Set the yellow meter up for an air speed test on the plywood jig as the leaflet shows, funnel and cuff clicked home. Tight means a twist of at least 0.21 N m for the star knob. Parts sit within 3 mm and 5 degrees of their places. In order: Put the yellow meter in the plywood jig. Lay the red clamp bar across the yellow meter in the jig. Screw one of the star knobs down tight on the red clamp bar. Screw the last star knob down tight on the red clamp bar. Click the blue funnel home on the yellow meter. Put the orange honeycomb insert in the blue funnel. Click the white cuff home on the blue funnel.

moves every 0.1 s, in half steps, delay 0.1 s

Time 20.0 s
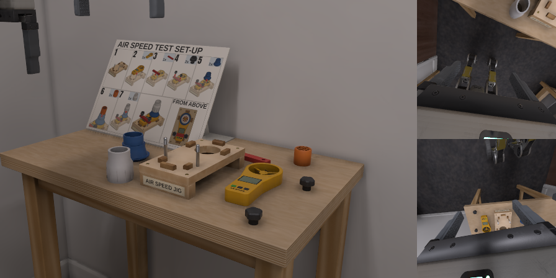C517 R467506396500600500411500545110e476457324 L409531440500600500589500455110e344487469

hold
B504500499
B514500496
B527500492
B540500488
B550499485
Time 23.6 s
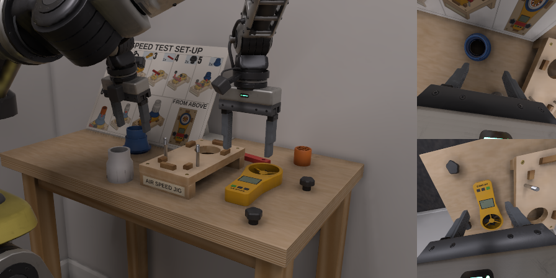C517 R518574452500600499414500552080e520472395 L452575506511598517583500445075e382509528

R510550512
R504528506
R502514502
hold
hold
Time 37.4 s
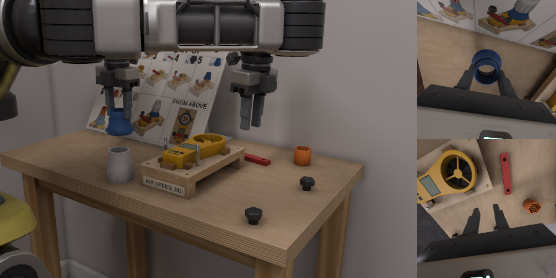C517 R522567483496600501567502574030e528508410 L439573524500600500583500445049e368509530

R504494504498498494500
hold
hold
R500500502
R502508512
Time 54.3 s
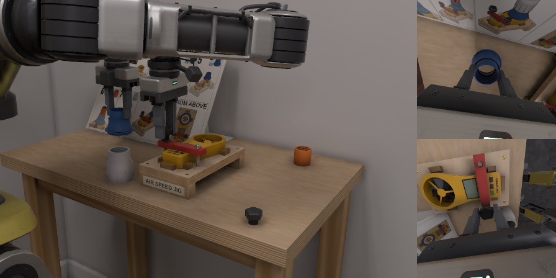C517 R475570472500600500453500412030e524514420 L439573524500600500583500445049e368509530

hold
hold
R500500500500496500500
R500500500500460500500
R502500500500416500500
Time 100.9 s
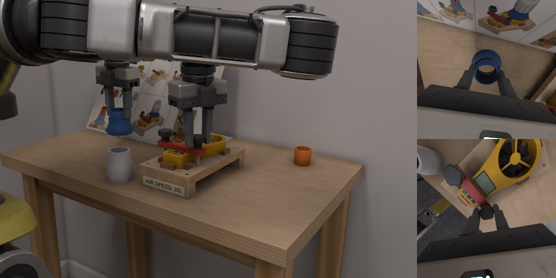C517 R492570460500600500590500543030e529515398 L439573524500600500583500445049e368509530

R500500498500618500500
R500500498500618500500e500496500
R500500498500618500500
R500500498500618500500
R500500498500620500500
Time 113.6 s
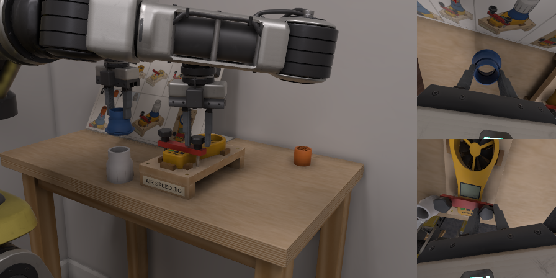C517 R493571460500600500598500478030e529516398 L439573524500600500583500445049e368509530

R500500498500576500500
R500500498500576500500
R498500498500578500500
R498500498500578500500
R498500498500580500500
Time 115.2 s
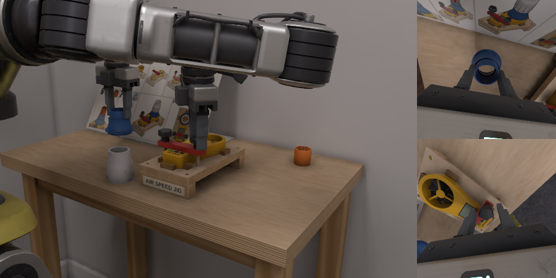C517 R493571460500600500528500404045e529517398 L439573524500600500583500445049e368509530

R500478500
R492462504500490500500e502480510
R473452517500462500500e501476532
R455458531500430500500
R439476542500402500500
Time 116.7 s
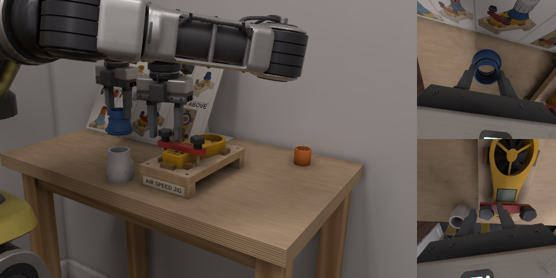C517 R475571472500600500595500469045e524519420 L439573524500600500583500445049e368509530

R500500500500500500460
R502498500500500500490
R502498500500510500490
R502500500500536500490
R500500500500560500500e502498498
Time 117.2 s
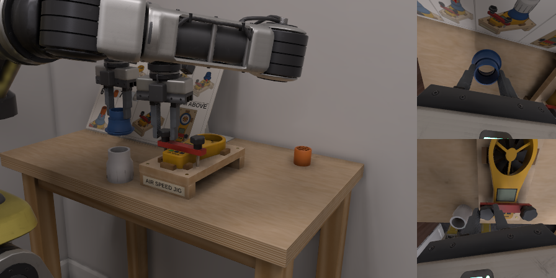C517 R475571472500600500593500464030e524519420 L439573524500600500583500445049e368509530

R500500500500570500500
R500500500500572500500
R500500500500572500500
R500500500500572500500
R500500500500572500500
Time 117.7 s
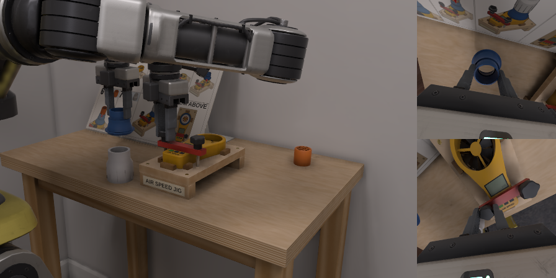C517 R475571472500600500554500416030e524520420 L439573524500600500583500445049e368509530

R500500500500572500500
R500500500500574500500
R500500500500564500500
R500500500500536500500
hold
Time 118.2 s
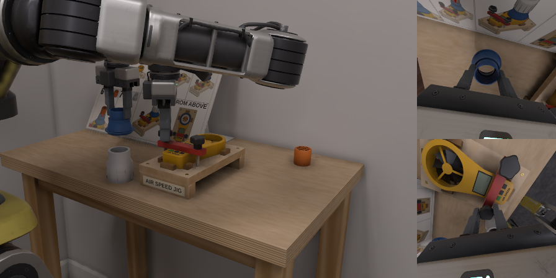C517 R475571472500600500500500400029e524522419 L439573524500600500583500445049e368509530

hold
R500500500500506500500
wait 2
R500500500500504500517
hold
R500500500500504500500
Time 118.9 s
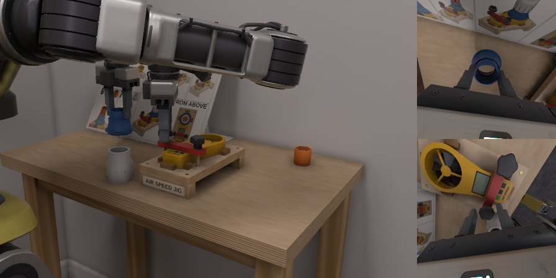C517 R475571472500600500498500400046e524522419 L439573524500600500583500445049e368509530

hold
R500494500
R502480500
R514466504500498498500
R542454513500494496500
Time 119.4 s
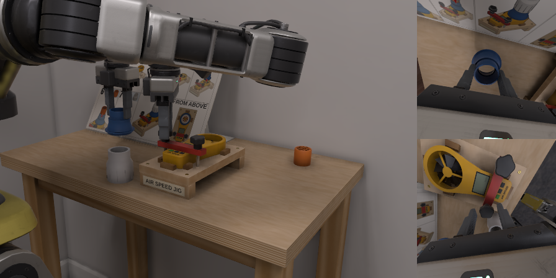C517 R475568472500600500497500400046e524521419 L439573524500600500583500445049e368509530

R571458522500490496500 L504498496
R597482529500488494500 L516494489
R611506534500486492519e509486476 L537490477
R617516536500484490500 L563482460
R619516536502484490500 L586476447
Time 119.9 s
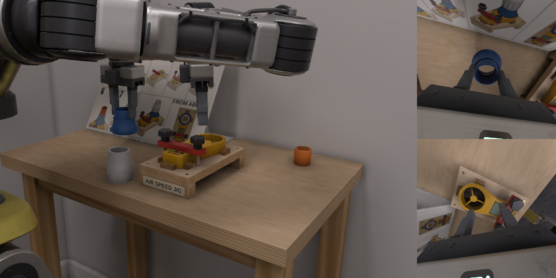C517 R498563480505600500507500400064e526516415 L445571520500600500583500445049e372509530

R619518536502484490500 L598472439
R617518536502484490500 L602470437
R615518538502484490500 L602470437
R617518538502484490500 L604470437
R617518538502484490500 L604470435
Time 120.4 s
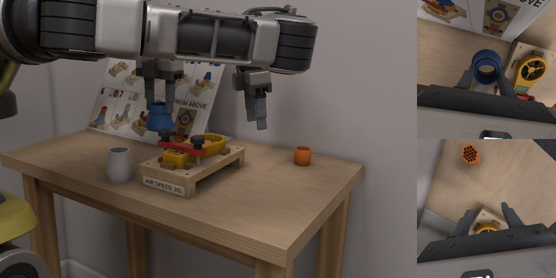C517 R529568489513599503522500402065e526515415 L471564504499600500583501445049e398506521

R613520538504484490500 L602472435
R605528535504486492500 L598480439
R585536529502488492500 L584494449
R551540518502492494500 L555516468
R522536511 L527528485
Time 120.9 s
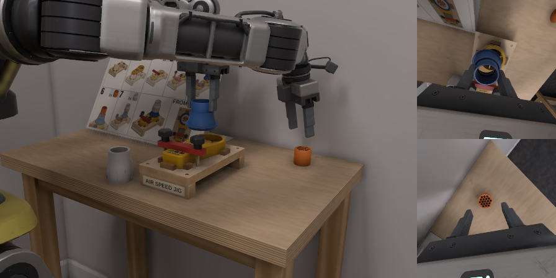C517 R556575497518598506534500406065e522517425 L496559488499600500583501445049e423504499

R506524506 L510524496
R500512504 L502514500
R498506500
hold
hold
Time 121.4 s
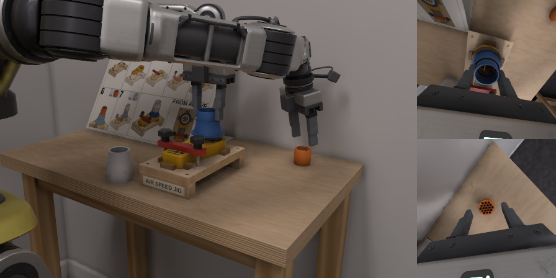C517 R557579498519598507534500406065e521519427 L498563487500600500583500445049e426507494

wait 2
L500502502
L500506502
L500510502
L500510500
L500510500
L500512500
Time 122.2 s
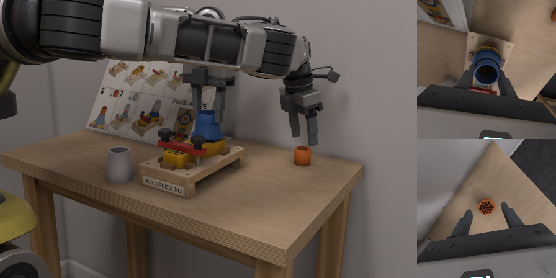C517 R557579498519598507534500406065e521519427 L498565487500600500583500445049e426508494

L500514500
L500514500
L500522500
L500528500
L500528500
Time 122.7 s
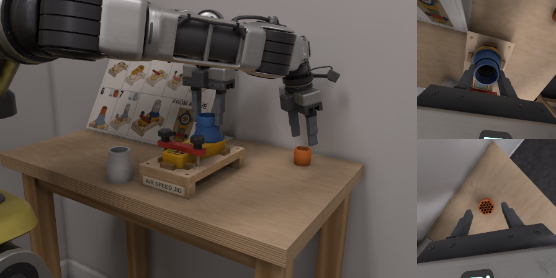C517 R557579498520598507534500406065e521519427 L498567487500600500583500445049e426509494

hold
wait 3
L500520500
L500512500
L500504500
R502500500 L500498500
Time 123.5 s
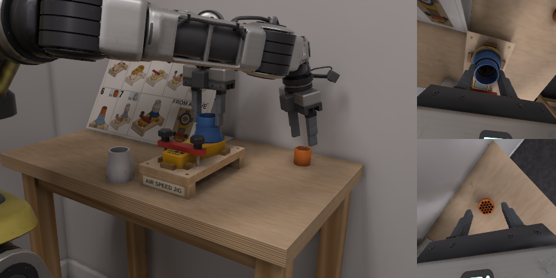C517 R557579498519598507534500406065e521519427 L498567487500600500583500445049e426509494

L500496500
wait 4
L500500500
hold
hold
hold
R500514500 L500500500500500500519
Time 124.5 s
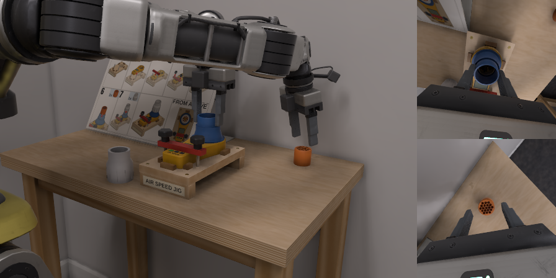C517 R557579498519598507534500406065e521519427 L498567487500600500583500445049e426509494

R500528500500498500500
R498534502
R500530502
R500520500
R500508500500500500460 L500498500
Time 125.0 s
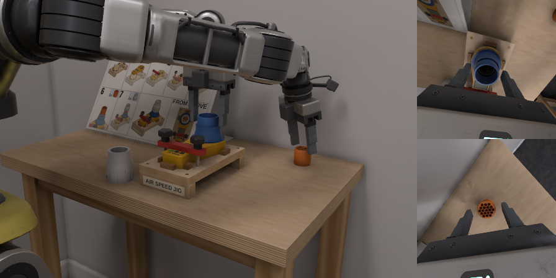C517 R557585498519598507535500406065e520522428 L498567487500600500583500445068e426509494

R500500500500500500460 L498482498
R498496500500500500460 L492464498502504500500
R498486500 L470460491504512498500
R498474500 L447464482504520496500
R488458498500500500460 L427476478506526494500
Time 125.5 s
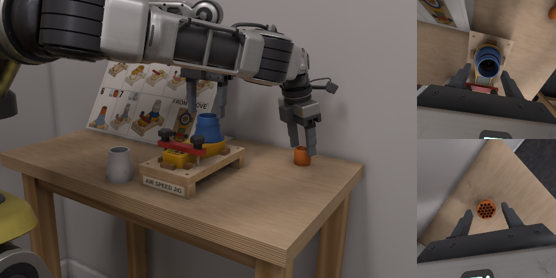C517 R557585498519598507535500406059e520522428 L495561486501600502581501442068e424505498

R468438493500500500471 L411500471508532492500
R446424490 L397520467508538492504
R418426485 L387528464508542492500
R397434481 L385530462506544490500
R387438478 L389534460506542490500
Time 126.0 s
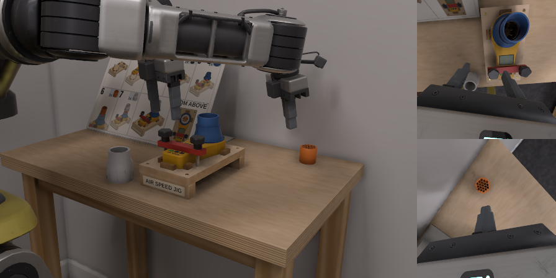C517 R546569496520598508535500406000e524515421 L471561479510599508559501420072e407502516

R387440480 L399540463504536490500
R387442480 L431546474502526494500
R385442478 L462544487500514498500
R387446478 L486532496500506500500
R395458481e491470524 L496518500e500508500
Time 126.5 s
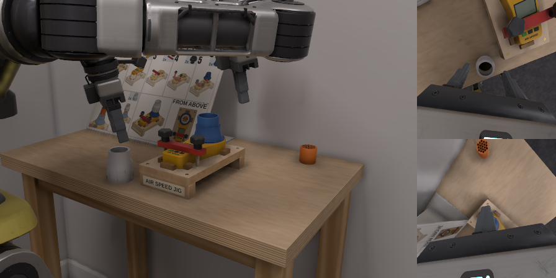C517 R516553491520598508535500406000e525510418 L450571471519598507535500406072e395506523

R422488487e493470518 L502508500e502508500
R454516492 Le504502500
R480524497
R492514500 L500498500
hold
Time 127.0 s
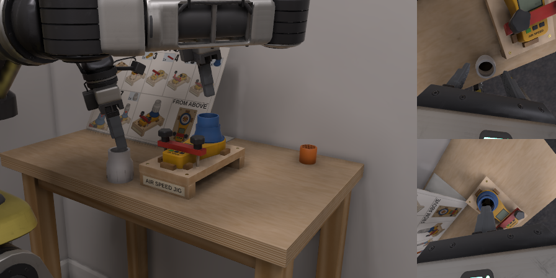C517 R498551487520598507535500406000e524506422 L450573471519598507535500406072e395508523

hold
hold
hold
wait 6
R514506502500500498540 L500516500
R532512507500500498540 L500532500
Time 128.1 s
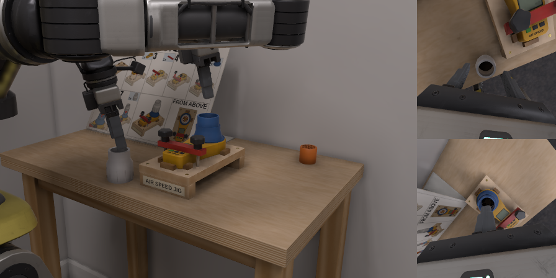C517 R498551487520598507535500406000e524506422 L449574471519598507535500406072e395508523

R562524514502500498540 L500538500
R585532519502500496537 L500534502
R601538523502500494500 L500522500
R607540526502500492500 L500508500500498500460
R611540526504500492500 L500500500500498500460
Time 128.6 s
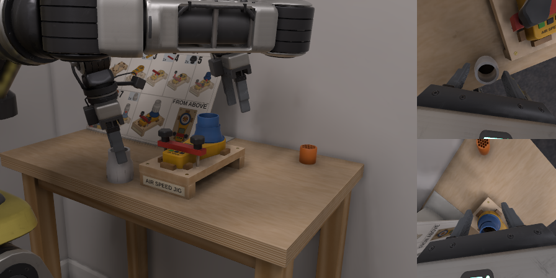C517 R518559492523597508535500406064e525509418 L449582471519598507535500406071e395512523

R613540526504500492500 L500498500500500500460
R613542526502500492500 L500498500500500500490
R609540526502500492500 L500500500500500500490
R603540525504500492500 L500500500500500500490
R595540523504500492500 L500498500
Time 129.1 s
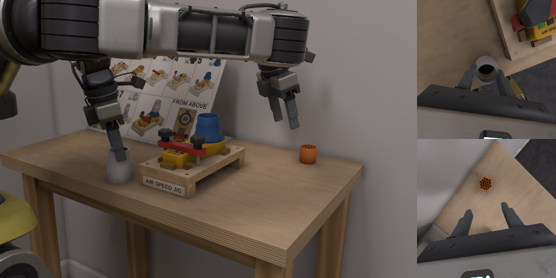C517 R548570498529595510535499406064e524514421 L449582471519598507535500406046e395512523

R570536516 L502484502
R540530511 L506464506
R516520507502500498500 L515442521
R504514504 L527434533
L527460533
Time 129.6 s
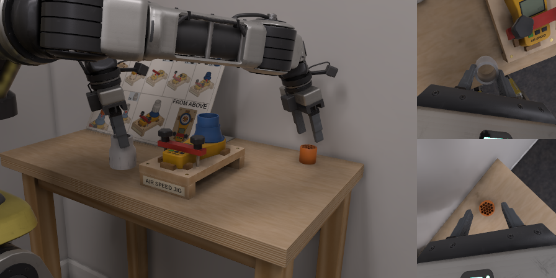C517 R561578501532594512535500406064e521518427 L452572474519598507535500406046e394508523

L517494523
R500500500 L508508512
hold
hold
hold
R500514500
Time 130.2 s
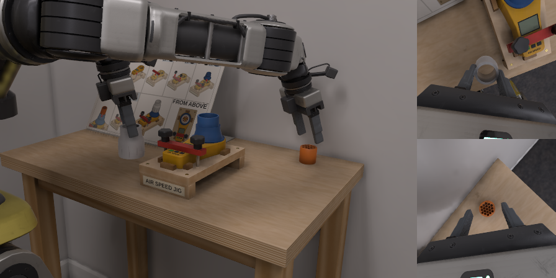C517 R561579502532594512535500406064e521518427 L455570478519598507535500406046e393506524

R498528500
R498536500
R500532500
R500520500500498500500
R498506500500498500460
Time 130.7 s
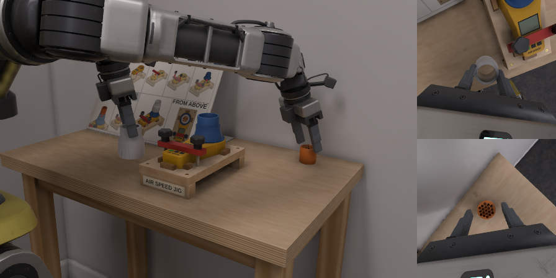C517 R561585501532594512535500406064e520521428 L455570478519598507535500406046e393506524

R500500500500500500460
R500500500500500500460
R500500502500500500490
R500496500500500500490
R500484500500500500490
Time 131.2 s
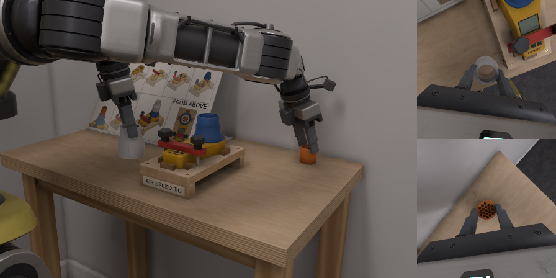C517 R561586502532594512535500406040e520522428 L455570478519598507535500406046e393506524

R498466500
R484438497
R468416493
R438416484
R413430479e519460463
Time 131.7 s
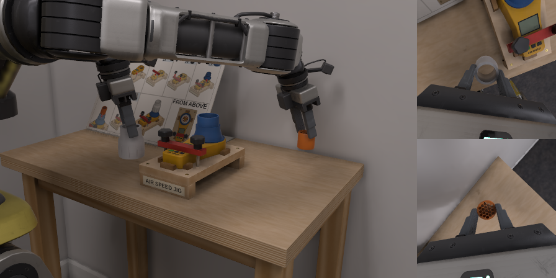C517 R558574501532594512535500406040e522516425 L455570478519598507535500406046e393506524

R397442477e513470470
R391450474e509476476
R389452474e504480488
R389456474
R389454476
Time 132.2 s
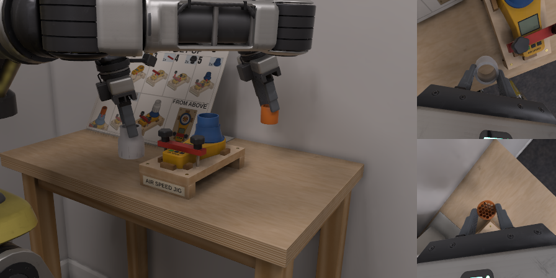C517 R531558495533594513535500406040e526509417 L455570478519598507535500406046e393506524

R389456476
R391462476
R401472477
R429498484
R460520493
